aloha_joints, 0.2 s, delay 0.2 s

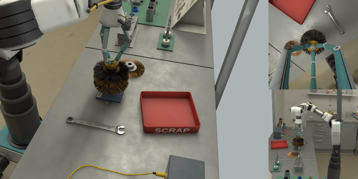R joints 121 23 -101 97 -67 87 45, 466 23 169, 0 0 -100, -89 -45 0, 24, tips 0 -19 200, 16 9 200, -16 9 200. Torso joints 282. Base. Camera 764 -742 767, -19 72 -67, 95 32 7
[2.110, 0.400, -1.766, 1.697, -1.172, 1.510, 0.779, 0.14, 0.000, -0.019, 0.200, 0.016, 0.009, 0.200, -0.016, 0.009, 0.200, 0.282, 0.000, 0.000, 0.000]

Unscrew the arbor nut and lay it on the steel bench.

[2.170, 0.393, -1.842, 1.701, -1.121, 1.457, 1.398, 0.14, 0.000, -0.019, 0.200, 0.016, 0.010, 0.199, -0.016, 0.009, 0.199, 0.281, 0.000, 0.000, 0.000]
